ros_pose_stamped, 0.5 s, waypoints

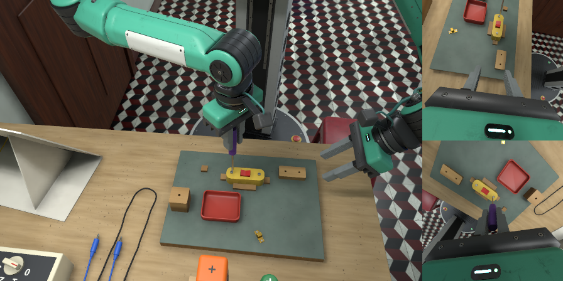R 561 94 161, -1 0 -100, 86 -51 0, 16. L 519 293 102, 14 -65 -75, -98 -21 0, 48. Camera 993 222 700, -59 -24 -77, -33 94 -4
right_pose: {position: {x: 0.5612, y: 0.0936, z: 0.1610}, orientation: {x: -0.870, y: -0.492, z: 0.003, w: 0.000}}
right_gripper: {position: 0.0160}
left_pose: {position: {x: 0.5188, y: 0.2933, z: 0.1018}, orientation: {x: 0.728, y: -0.587, z: 0.276, w: 0.223}}
left_gripper: {position: 0.0482}

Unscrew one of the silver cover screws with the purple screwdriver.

right_pose: {position: {x: 0.5602, y: 0.0942, z: 0.1600}, orientation: {x: -0.981, y: -0.195, z: 0.002, w: 0.001}}
right_gripper: {position: 0.0003}
left_pose: {position: {x: 0.5187, y: 0.2933, z: 0.1020}, orientation: {x: 0.728, y: -0.587, z: 0.276, w: 0.223}}
